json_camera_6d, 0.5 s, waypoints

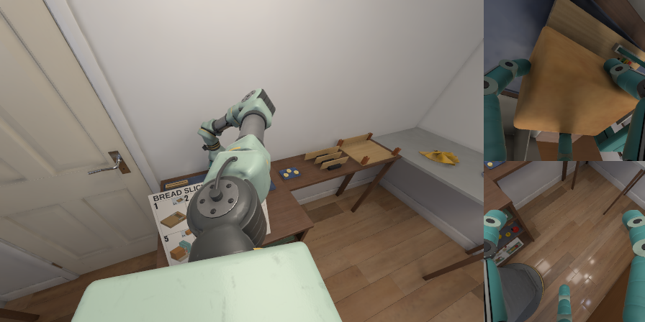R 415 277 135, 38 10 92, 67 66 -34, 142, tips 0 -82 147, 71 41 147, -71 41 147. L -99 40 864, 20 70 68, 12 -71 70, 96, tips 0 60 147, 48 -24 147, -48 -25 147. Base. Head 80 40. Camera 709, 0 -76 -65
{"right": {"position": [0.415, 0.277, 0.135], "rotation": [0.641, -0.744, -0.186, 0.667, 0.661, -0.343], "gripper": 0.142, "thumb": [0.000, -0.082, 0.147], "index": [0.071, 0.041, 0.147], "middle": [-0.071, 0.041, 0.147]}, "left": {"position": [-0.099, 0.040, 0.864], "rotation": [-0.972, 0.056, 0.228, 0.123, -0.707, 0.696], "gripper": 0.096, "thumb": [0.000, 0.060, 0.147], "index": [0.048, -0.024, 0.147], "middle": [-0.048, -0.025, 0.147]}, "base": [0.000, 0.000, 0.000], "head": [1.395, 0.701]}

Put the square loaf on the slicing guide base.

{"right": {"position": [0.415, 0.277, 0.135], "rotation": [0.640, -0.745, -0.188, 0.668, 0.661, -0.343], "gripper": 0.142, "thumb": [0.000, -0.082, 0.147], "index": [0.071, 0.041, 0.147], "middle": [-0.071, 0.041, 0.147]}, "left": {"position": [-0.097, 0.040, 0.866], "rotation": [-0.975, 0.077, 0.209, 0.094, -0.710, 0.698], "gripper": 0.081, "thumb": [0.000, 0.051, 0.147], "index": [0.036, -0.018, 0.146], "middle": [-0.037, -0.019, 0.147]}, "base": [0.000, 0.000, 0.000], "head": [1.395, 0.701]}
